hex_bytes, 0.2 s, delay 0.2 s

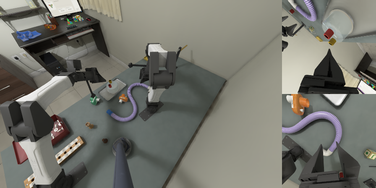R -3 528 484, -18 98 -7, -16 5 99, 42. L -268 521 469, 59 52 62, -80 49 34, 0. Camera 633, 0 83 56, 100 0 0

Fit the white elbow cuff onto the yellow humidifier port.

6DC82B80F8C28ACA886F9800800800800800800FFF
